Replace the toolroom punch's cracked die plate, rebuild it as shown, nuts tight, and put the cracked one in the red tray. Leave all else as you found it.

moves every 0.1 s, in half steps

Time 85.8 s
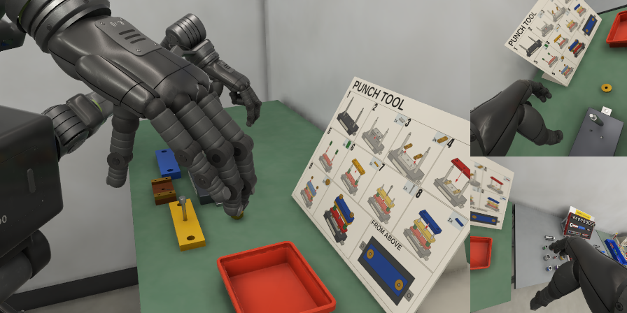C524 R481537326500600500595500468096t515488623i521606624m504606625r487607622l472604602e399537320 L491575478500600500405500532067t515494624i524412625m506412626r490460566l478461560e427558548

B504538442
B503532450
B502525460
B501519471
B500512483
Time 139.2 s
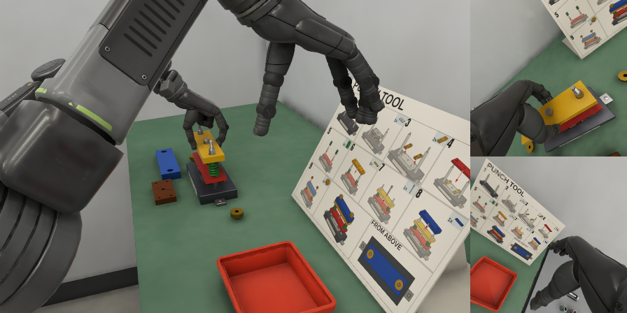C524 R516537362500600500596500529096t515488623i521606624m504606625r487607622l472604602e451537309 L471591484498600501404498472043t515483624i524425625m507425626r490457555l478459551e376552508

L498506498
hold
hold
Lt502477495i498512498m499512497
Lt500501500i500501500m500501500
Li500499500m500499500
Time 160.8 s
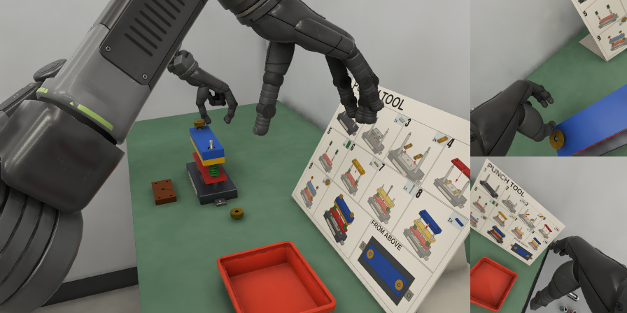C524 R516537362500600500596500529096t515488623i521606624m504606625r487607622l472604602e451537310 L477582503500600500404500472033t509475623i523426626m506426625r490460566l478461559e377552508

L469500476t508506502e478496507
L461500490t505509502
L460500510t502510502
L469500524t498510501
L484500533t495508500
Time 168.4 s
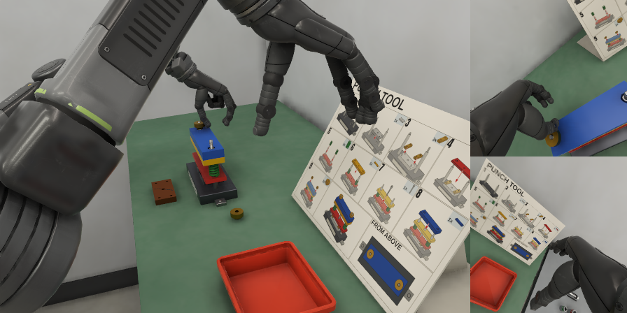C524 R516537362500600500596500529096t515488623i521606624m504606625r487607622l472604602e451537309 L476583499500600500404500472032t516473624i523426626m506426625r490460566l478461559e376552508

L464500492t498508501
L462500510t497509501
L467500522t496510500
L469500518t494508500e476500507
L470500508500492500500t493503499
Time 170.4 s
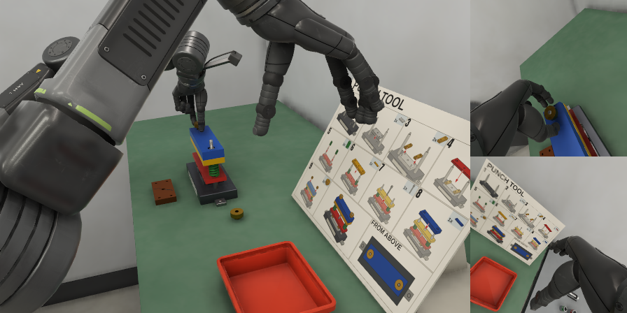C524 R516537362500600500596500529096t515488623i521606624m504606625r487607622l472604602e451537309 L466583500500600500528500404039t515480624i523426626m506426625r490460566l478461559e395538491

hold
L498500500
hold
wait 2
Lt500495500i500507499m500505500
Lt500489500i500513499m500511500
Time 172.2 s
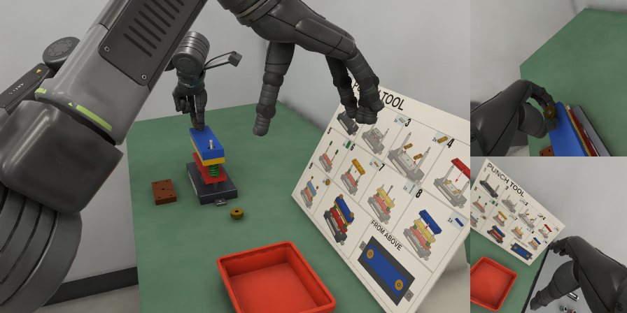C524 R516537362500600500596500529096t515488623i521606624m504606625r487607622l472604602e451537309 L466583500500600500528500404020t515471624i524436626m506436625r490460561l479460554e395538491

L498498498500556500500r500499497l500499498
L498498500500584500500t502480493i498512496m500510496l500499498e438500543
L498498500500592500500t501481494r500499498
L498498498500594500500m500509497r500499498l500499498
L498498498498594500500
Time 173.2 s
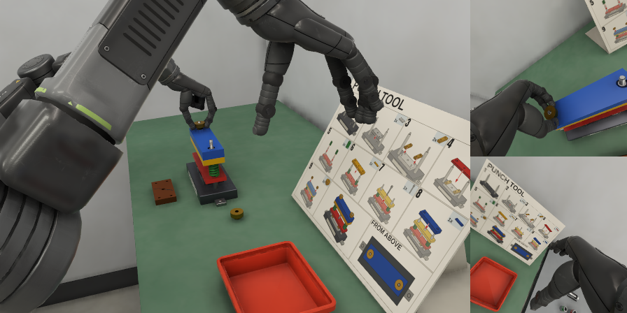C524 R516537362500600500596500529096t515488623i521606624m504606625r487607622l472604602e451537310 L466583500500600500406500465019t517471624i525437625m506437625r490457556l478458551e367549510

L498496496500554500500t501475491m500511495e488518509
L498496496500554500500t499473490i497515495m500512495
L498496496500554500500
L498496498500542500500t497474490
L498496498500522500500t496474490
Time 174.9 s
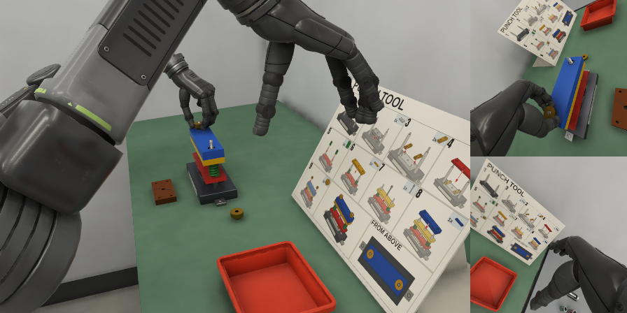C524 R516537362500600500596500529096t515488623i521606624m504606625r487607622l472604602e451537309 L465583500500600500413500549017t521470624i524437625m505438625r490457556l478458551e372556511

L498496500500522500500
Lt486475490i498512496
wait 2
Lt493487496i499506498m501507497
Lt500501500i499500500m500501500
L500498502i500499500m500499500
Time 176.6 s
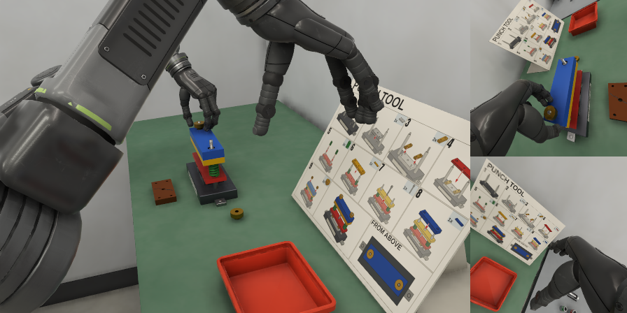C524 R516537362500600500596500529096t515488623i521606624m504606625r487607622l472604602e451537310 L466583500500600499418500558045t515483624i523423626m506424625r490459563l478460557e374556510

L498464498
L502446492502496500500r500500502l501500501e511470487
L505438482502490500500
L508450468500482500500
L513480451500474500500l500501501
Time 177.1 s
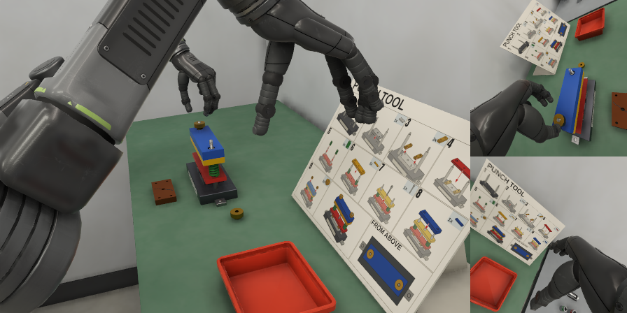C524 R516537362500600500596500529096t515488623i521606624m504606625r487607622l472604602e451537309 L467572497500600500415500552044t515483624i524424626m506424625r490459566l479460559e375550508

L519500443500466500500
L523510439500464500500
L523512435500462500500e505480490
L522512433500462500500e511476485
L523510435500460498500e517472481
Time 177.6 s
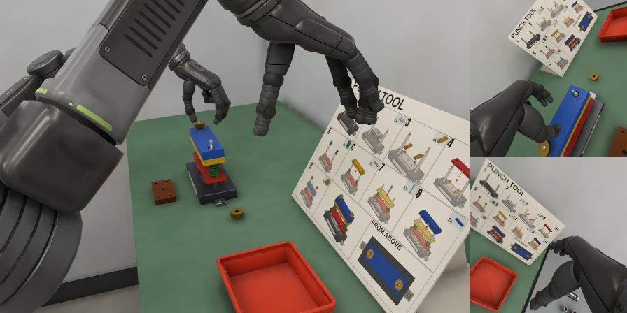C524 R516537362500600500596500529096t515488623i521606624m504606625r487607622l472604602e451537310 L473575482499600500403499523044t515483624i524424626m506424625r490459566l479461560e376546506

L523512437500462498500e527472477
L521512435500460500500e532468470
L521512435500462500500e536468466
L521512437500462500500
L523512437500462500500
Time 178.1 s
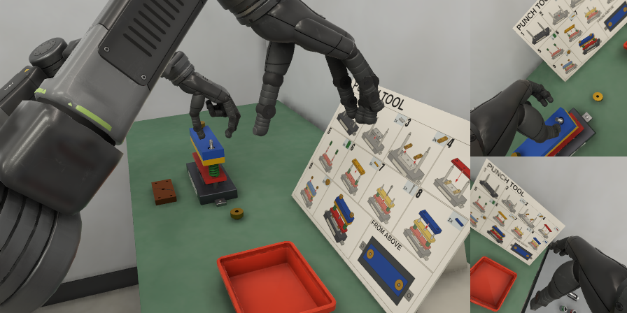C524 R516537362500600500596500529096t515488623i521606624m504606625r487607622l472604602e451537310 L479578466500600500401500488044t515483624i524424626m506424625r490459566l479461560e384538498

L523512435500460500500
L523512437500460500500
L521514439502462500500e551470435
L521516437502462500500
L519526441500464498500
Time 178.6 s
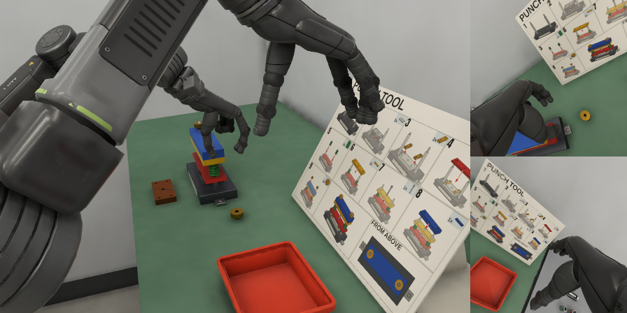C524 R516537362500600500596500529096t515488623i521606624m504606625r487607622l472604602e451537310 L485582449499600501411500455044t515483624i524424626m506424625r490459566l479461560e397530483

L515552451500470498500
L510576469500480500500
L505594484500490500500e535532484
L500590496e524528495
L496570500
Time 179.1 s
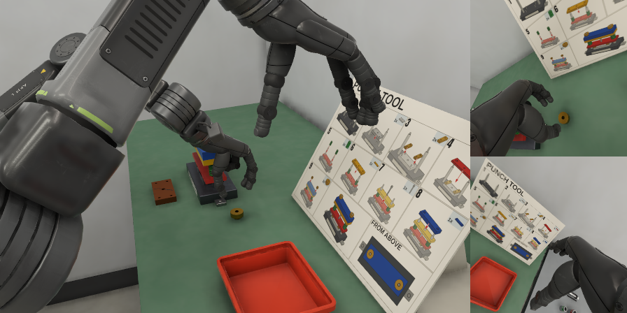C524 R516537362500600500596500529096t515488623i521606624m504606625r487607622l472604602e451537310 L488602441499600501419500441044t515483624i524424626m506424625r490459566l479461560e407535475

L496540500
L496518500
hold
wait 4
L498496502
hold
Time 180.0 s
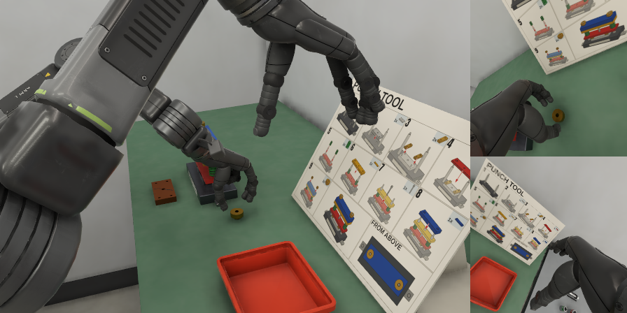C524 R516537362500600500596500529096t515488623i521606624m504606625r487607622l472604602e451537309 L488608442500600500419500441044t515483624i524424626m506424625r490459566l479461560e408538476

L496496502
hold
hold
hold
L498514498500498500500
L500530496
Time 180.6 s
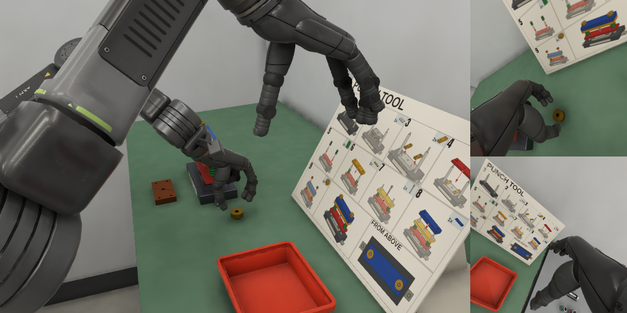C524 R516537362500600500596500529096t515488623i521606624m504606625r487607622l472604602e451537309 L488608442500600500419500441044t515483624i524424626m506424625r490459566l479461560e408538476

L500536498
L498530500
L496518500
hold
hold
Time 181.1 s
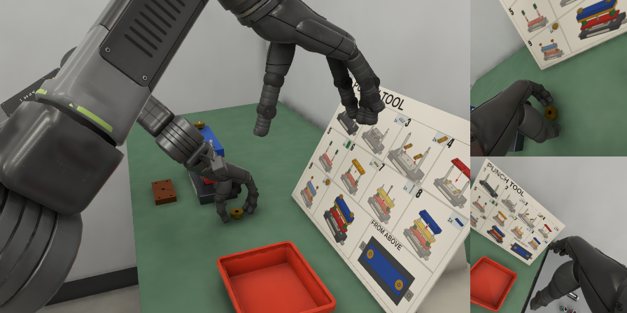C524 R516537362500600500596500529096t515488623i521606624m504606625r487607622l472604602e451537309 L488615441500600500420500441044t515483624i524424626m506424625r490459566l479461560e410541476

L498498500
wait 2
Lt500497500i500503500m500503500
Lt500491500i500509500m500509500
Lt500488500i500512500m500512500
Lt500489500i500508500m500511500
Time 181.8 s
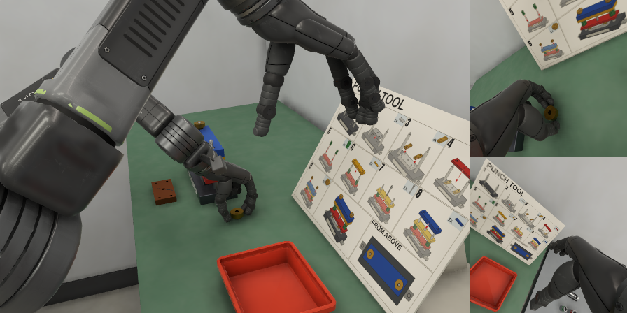C524 R516537362500600500596500529096t515488623i521606624m504606625r487607622l472604602e451537309 L488615441500600500420500441029t515476624i524431626m506432626r490459566l479461560e410541476

Lt500496500i500506500m500506500
Lt500500499i500502499m500501499
Lt500493498i499505499m500503498r500500499l500499499
Lt501486496i499506498m500506497r500500497l501500497
L498494500t501482495i499508498m500507497
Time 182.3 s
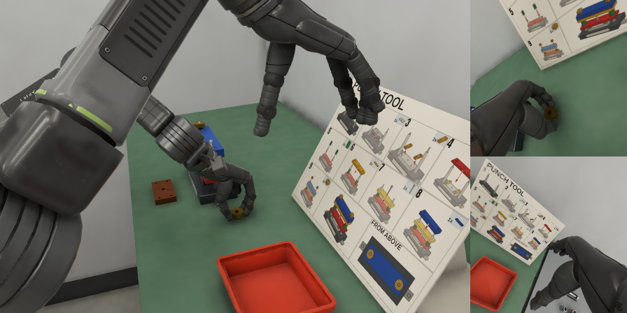C524 R516537362500600500596500529096t515488623i521606624m504606625r487607622l472604602e451537309 L488615441500600500419500441022t515472624i524436625m506436625r490459565l479461558e410541476

L498476500r500500497l501499497
L498452500i499509497m500508497r500500497l501500497e488478499
L498424502l500500498e480464497
L498402502r499500497l500500498
L496392504500498500500r499500497l500500498
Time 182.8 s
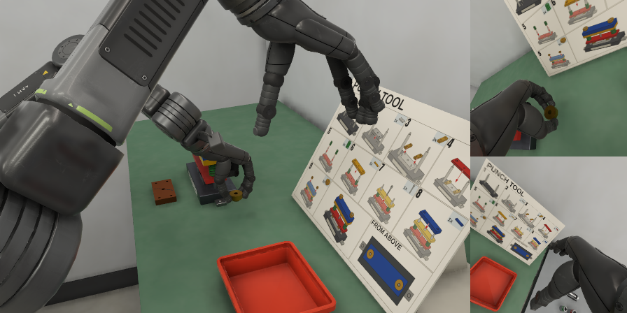C524 R516537362500600500596500529096t515488623i521606624m504606625r487607622l472604602e451537309 L488604441500600500419500441020t515472624i524436625m507437625r491459561l479461555e407535475

L493392510500496500500
L484404529500486500500r500499497l500499498e472466501
L475418549498476500500e466466506
L465442564500470500500
L462460572500466500500
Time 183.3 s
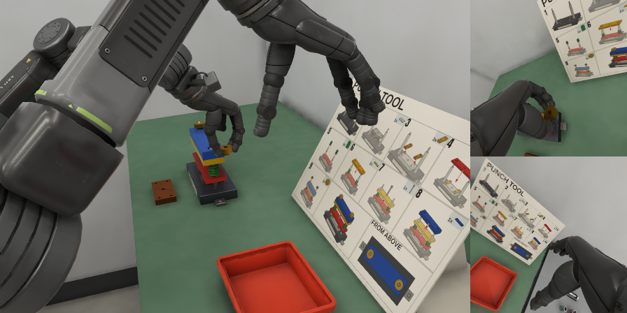C524 R516537362500600500596500529096t515488623i521606624m504606625r487607622l472604602e451537309 L484579450500600500429500429020t515472624i524436625m507437625r490459557l479460552e399526477

L462472574500464500500t502484496r500499499l500499499
L464474572500464500500
L471478556500472500500e479490511
L478482539500480500500
L487490521502490500500
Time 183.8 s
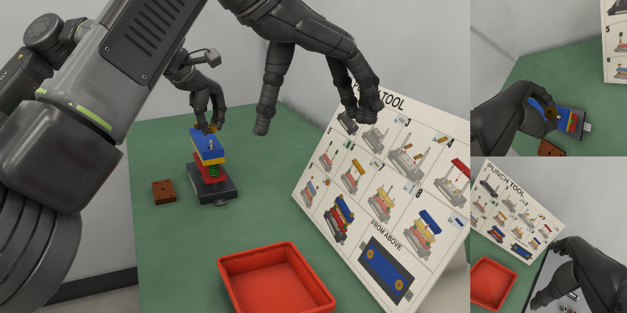C524 R516537362500600500596500529096t515488623i521606624m504606625r487607622l472604602e451537310 L476573466500600499451499413020t515472624i524436625m507437625r490458556l478459551e392524481

hold
hold
hold
hold
Lt503483495m499507498r500499499
L496498498
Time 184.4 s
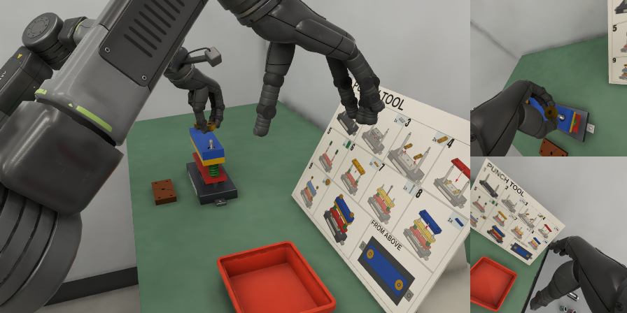C524 R516537362500600500596500529096t515488623i521606624m504606625r487607622l472604602e451537309 L475573467500600500452500412020t516472624i524436625m507437625r490458556l478459551e392524481

hold
L498498498
hold
hold
hold
L496510500
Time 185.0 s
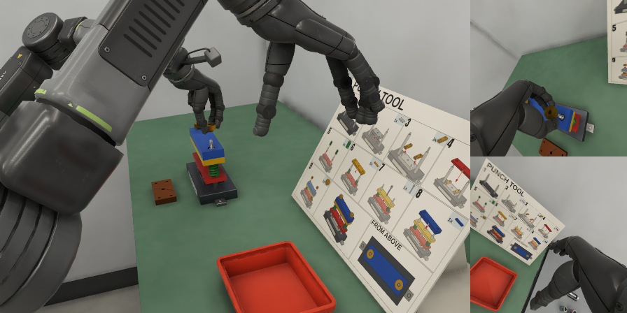C524 R516537362500600500596500529096t515488623i521606624m504606625r487607622l472604602e451537309 L475573466500600500452500412020t517472624i524436625m506437625r490457556l478459551e392524481

L494524500
L496528500
L496522500t500483495
L498516500
L498514500
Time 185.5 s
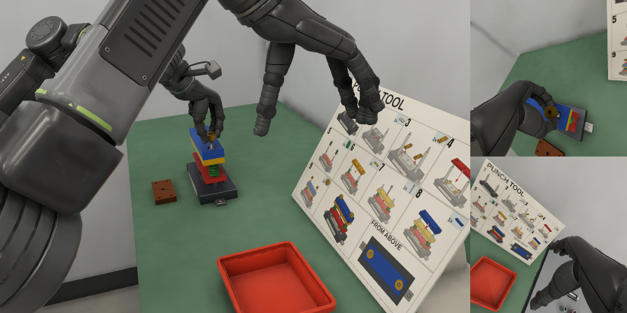C524 R516537362500600500596500529096t515488623i521606624m504606625r487607622l472604602e451537309 L475579467500600500452500412020t516472624i524436625m506437625r490457556l478459551e393526483

L498516500
L496516500
hold
hold
L496500498
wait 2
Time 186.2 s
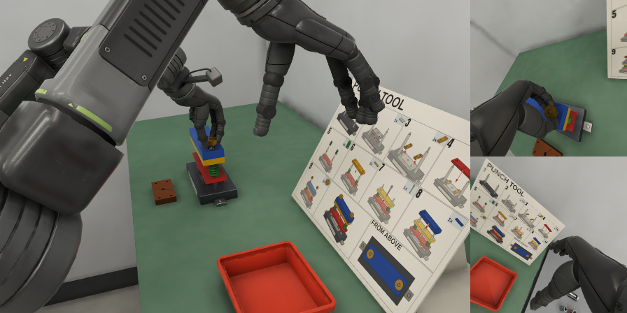C524 R516537362500600500596500529096t515488623i521606624m504606625r487607622l472604602e451537309 L475582467500600500452500412020t516471624i524435625m506437625r490457556l478459551e393527484

L498500500498544500500e476508529
L498500500498586502500
L496500500500608500500
L496500498500604498500e451548565
L496500498500568498500
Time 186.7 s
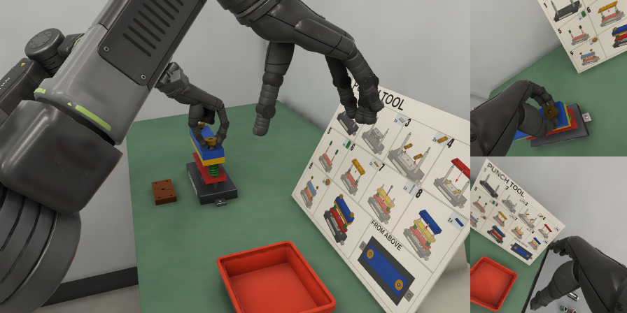C524 R516537362500600500596500529096t515488623i521606624m504606625r487607622l472604602e451537309 L475582467500600500408500461020t516471624i524435625m506436625r490457556l478459551e383534496

hold
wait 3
Lt501492498i499505499m500504499
Lt500501500i500501500m500501500
Li500499500m500499500
Lt500502500i500498500m500498500
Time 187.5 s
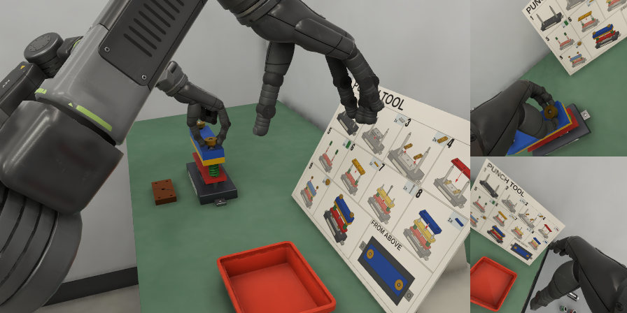C524 R516537362500600500596500529096t515488623i521606624m504606625r487607622l472604602e451537310 L475582467500600500404500471023t516472624i524434626m506435626r490457556l478459551e381536498

Lt500502500i500498500m500498500
Lt500503500i500498500m500498500
Lt500506500i500494499m500492499r500501504l500501503
Li500495500m500491499
Lm500494500r500502507l501502506
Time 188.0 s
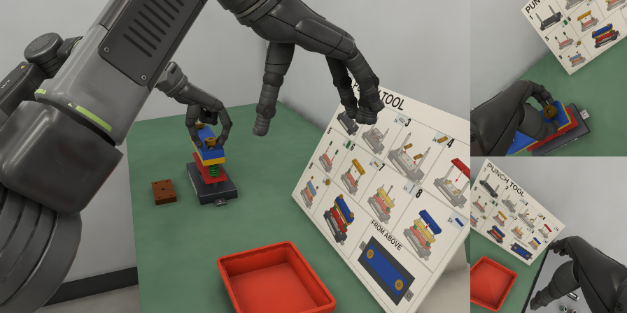C524 R516537362500600500596500529096t515488623i521606624m504606625r487607622l472604602e451537310 L475583467500600500404500471035t516478624i524428625m506427625r490458559l478459553e381536498

Lt499502500i499499500m500499500l500501504
L506496502r500500504l500500502
L518494505r500500502l500500502
L523494513r500500502
L515498521
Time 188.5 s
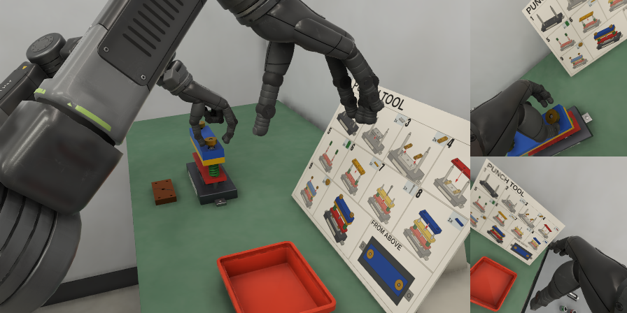C524 R516537362500600500596500529096t515488623i521606624m504606625r487607622l472604602e451537310 L477582467500600500404500472039t515481624i523427625m506426625r490459564l478460557e383536497

L514498529r500501502l501500502
L522498529t500493500
L531498516t500490499
L534498498t502489499
L529498480t504490499
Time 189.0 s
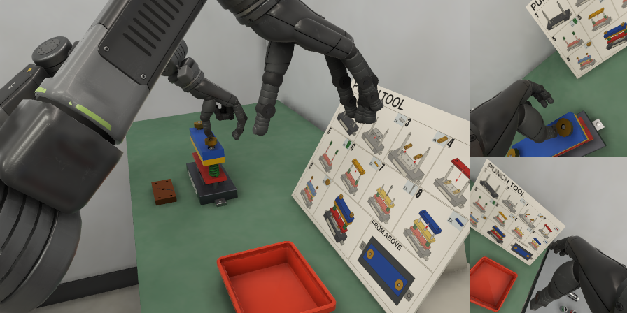C524 R516537362500600500596500529096t515488623i521606624m504606625r487607622l472604602e451537310 L484582473500600500404500471039t512481624i523427625m506426625r490460566l479461560e387538496

L518496467t505493500
L504496462
L488498463t505501501e503488490
L475498473t503503501e492488498
L465498486t502506501e482492507
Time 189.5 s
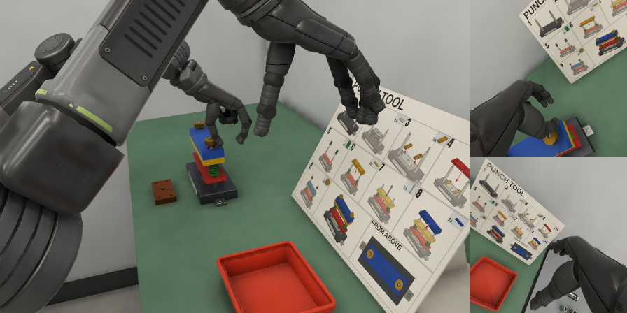C524 R516537362500600500596500529096t515488623i521606624m504606625r487607622l472604602e451537309 L485582465500600500404500472032t518473624i523427625m506426625r490460566l479461560e389536494

L466498502t499506500
L469500518t497507500
L480498529t495506500
L490498537t493504500
L506498538t491501500
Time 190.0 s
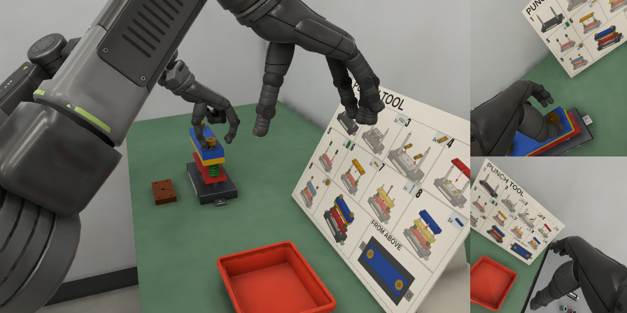C524 R516537361500600500596500529096t515488623i521606624m504606625r487607622l472604602e451537309 L479582468500600500404500472044t520485625i523427625m506426625r490460566l479461560e384536497

L522500533t492496500
L533498518500502500500t494492499
L534498498t498490499
L529496482t501493499
L518496469t504495500e523490479
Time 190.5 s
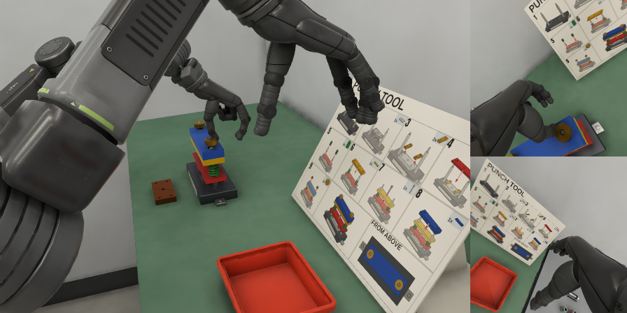C524 R516537362500600500596500529096t515488623i521606624m504606625r487607622l472604602e451537310 L485582472500600500404500472038t509480624i523427625m506426625r490460566l479461560e388538496

L502498464t505498501
L486498463t507501501
L474500471t507504501
L465500484t506509502
L462500502t503511502
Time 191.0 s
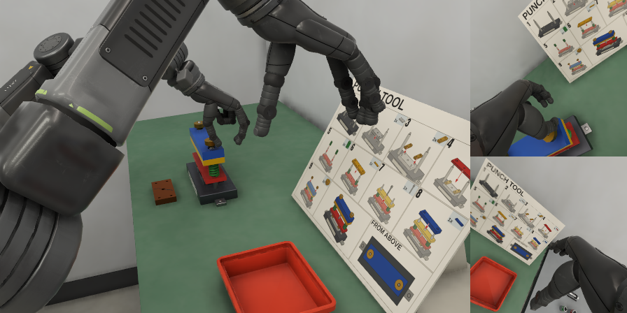C524 R516537362500600500596500529096t515488623i521606624m504606625r487607622l472604602e451537309 L483582464500600500404500472030t518472623i523427625m506426625r490460566l479461560e388536494

L465500518t499511502
L476500529t497509501
L490500537t494507500
L506500538t493502499
L522500531t492497499e512504495
